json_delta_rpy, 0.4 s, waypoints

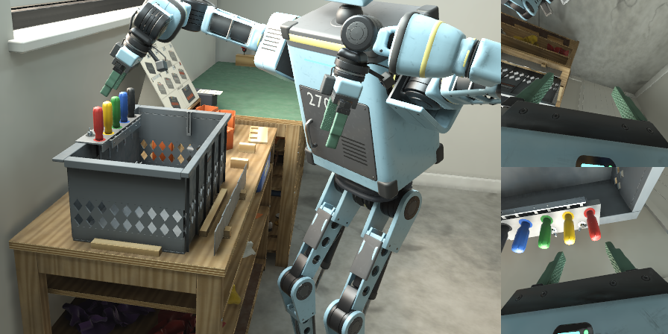R 598 -332 376, 42 -33 -84, 63 78 1, 75. L 368 250 383, 16 -13 -98, 62 78 0, 110. Base. Camera 1143 991 703, -57 -74 -36, -80 60 5

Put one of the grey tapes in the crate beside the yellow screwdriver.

{"right": {"position": {"x": -101.9, "y": -52.7, "z": 12.1}, "rotation": {"roll": 7.6, "pitch": 9.6, "yaw": 36.9}, "grip": 0.77}, "left": {"position": {"x": -0.7, "y": -0.7, "z": -0.3}, "rotation": {"roll": 0.1, "pitch": 0.0, "yaw": 0.0}}, "base": {"forward": -0.1, "left": -0.1, "turn_left": 0.0}}
